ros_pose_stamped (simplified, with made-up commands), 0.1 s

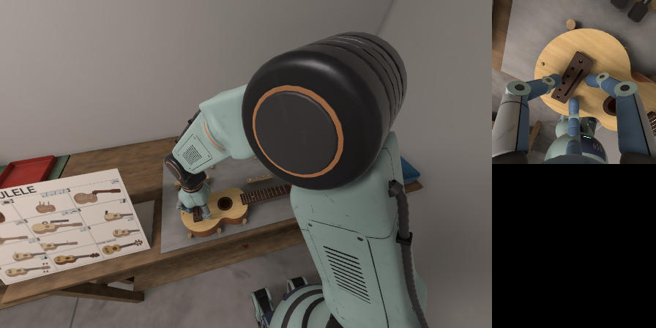R 360 275 90, 2 7 -100, 0 -100 -7, 41, tips 0 -28 147, 24 14 146, -25 14 146. Base. Camera 48 190 667, 62 -16 -77, -26 -97 0
pose: {position: {x: 0.3603, y: 0.2748, z: 0.0900}, orientation: {x: -0.999, y: 0.001, z: -0.011, w: 0.037}}
gripper: {position: 0.0406}
thumb: {thumb_x: 0.0000, thumb_y: -0.0284, thumb_z: 0.1467}
index: {index_x: 0.0242, index_y: 0.0139, index_z: 0.1464}
middle: {middle_x: -0.0248, middle_y: 0.0142, middle_z: 0.1465}
base: {forward: 0.0000, left: 0.0000, turn_left: 0.000}

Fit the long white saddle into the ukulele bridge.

pose: {position: {x: 0.3603, y: 0.2748, z: 0.0935}, orientation: {x: -0.999, y: 0.001, z: -0.011, w: 0.037}}
gripper: {position: 0.0409}
thumb: {thumb_x: 0.0000, thumb_y: -0.0281, thumb_z: 0.1468}
index: {index_x: 0.0244, index_y: 0.0138, index_z: 0.1463}
middle: {middle_x: -0.0248, middle_y: 0.0138, middle_z: 0.1459}
base: {forward: 0.0000, left: -0.0003, turn_left: 0.000}
